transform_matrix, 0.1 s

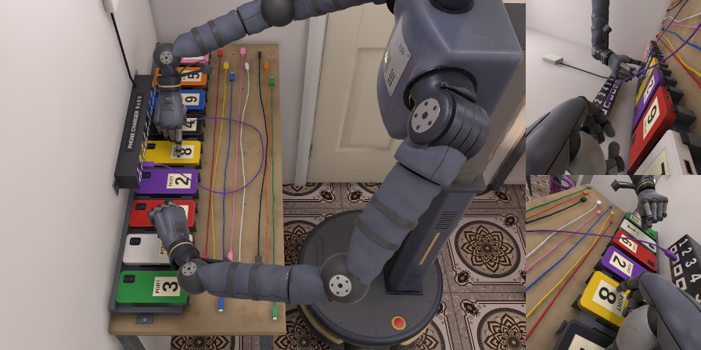R 618 -88 51, -5 1 -100, 0 100 1, 70, tips 15 -11 123, 15 105 124, 7 44 74, -10 40 66, -21 39 59. L 632 195 80, 64 -42 -64, 2 85 -53, 1, tips 17 -35 106, 18 -58 108, 6 -43 74, -10 -40 66, -21 -39 59. Base. Camera 368 805 1144, 2 -58 -82, -100 -3 0
right matrix: -0.999 0.003 -0.053 0.618 0.003 1.000 0.011 -0.088 0.053 0.011 -0.999 0.051; gripper: 0.070; thumb: 0.015 -0.011 0.123; index: 0.015 0.105 0.124; middle: 0.007 0.044 0.074; ring: -0.010 0.040 0.066; little: -0.021 0.039 0.059
left matrix: -0.765 0.020 0.643 0.632 -0.330 0.846 -0.419 0.195 -0.553 -0.532 -0.641 0.080; gripper: 0.001; thumb: 0.017 -0.035 0.106; index: 0.018 -0.058 0.108; middle: 0.006 -0.043 0.074; ring: -0.010 -0.040 0.066; little: -0.021 -0.039 0.059
base: 0.000 0.000 0.000

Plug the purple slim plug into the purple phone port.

right matrix: -0.999 0.004 -0.054 0.618 0.002 1.000 0.028 -0.089 0.054 0.028 -0.998 0.049
left matrix: -0.765 0.020 0.643 0.631 -0.330 0.846 -0.419 0.196 -0.553 -0.532 -0.641 0.080; gripper: 0.000; middle: 0.006 -0.044 0.074
